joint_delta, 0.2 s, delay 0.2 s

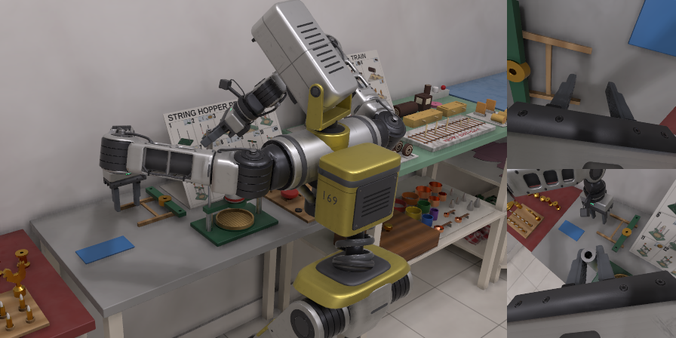R joints 122 6 -89 119 -109 64 83, 327 150 289, 53 53 -67, 71 -71 0, 17. L joints 96 46 -111 78 98 -75 30, 521 297 59, 0 0 -100, 0 100 0, 50. Torso joints 326. Base. Camera -841 935 854, 71 -57 -42, -62 -79 3

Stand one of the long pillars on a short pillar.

R462479442528408489566484 L500500500500500501500500 B500500500
